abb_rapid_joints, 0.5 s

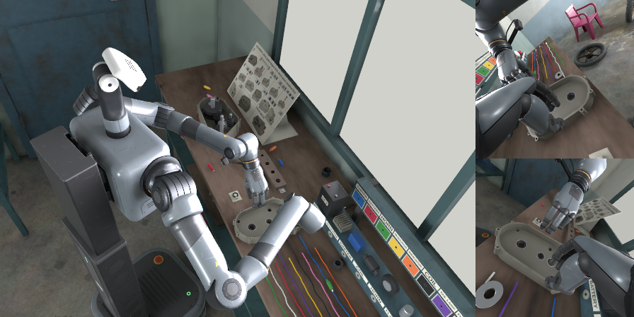R joints -20 61 12 117 93 -69 -54, 409 -378 86, 1 2 -100, 47 88 3, 24, tips 17 27 124, 25 67 125, 6 67 124, -13 40 66. L joints 53 9 -65 91 68 -63 -26, 403 -226 82, -1 -2 -100, 26 97 -3, 24, tips 17 -26 124, 25 -67 125, 6 -67 125, -13 -40 66. Torso joints 686. Base. Camera -293 -779 1303, 49 45 -75, 72 -69 5
T_ROB_R: MoveAbsJ [-20.2,61.4,11.9,117.1,93.3,-69.2,-54.4], vmax, fine, tool0;
T_ROB_R: g_MoveTo 23.7;
T_ROB_R: Set_thumb [17.1,26.6,123.9];
T_ROB_R: Set_index [25.3,66.7,124.8];
T_ROB_R: Set_middle [5.6,66.8,124.4];
T_ROB_R: Set_ring [-13.1,40.4,66.5];
T_ROB_L: MoveAbsJ [52.5,8.8,-65.2,90.7,67.7,-62.7,-26.1], vmax, fine, tool0;
T_ROB_L: g_MoveTo 24.2;
T_ROB_L: Set_thumb [17.1,-26.3,123.7];
T_ROB_L: Set_index [25.3,-66.9,124.9];
T_ROB_L: Set_middle [5.6,-67.2,124.6];
T_ROB_L: Set_ring [-13.1,-40.4,66.5];
Set_torso [686.2];
Set_base [0.0,0.0,0.0];

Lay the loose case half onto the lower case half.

T_ROB_R: MoveAbsJ [-18.3,59.7,7.8,113.1,91.9,-67.8,-57.4], vmax, fine, tool0;
T_ROB_R: g_MoveTo 23.9;
T_ROB_R: Set_index [25.1,67.0,124.8];
T_ROB_R: Set_middle [5.6,67.0,124.4];
T_ROB_R: Set_ring [-13.1,40.4,66.6];
T_ROB_L: MoveAbsJ [50.9,7.7,-66.4,87.0,67.6,-59.7,-29.5], vmax, fine, tool0;
T_ROB_L: g_MoveTo 23.9;
T_ROB_L: Set_thumb [17.2,-26.3,123.7];
T_ROB_L: Set_index [25.2,-67.0,124.9];
T_ROB_L: Set_middle [5.6,-66.7,124.8];
T_ROB_L: Set_ring [-13.1,-40.4,66.6];
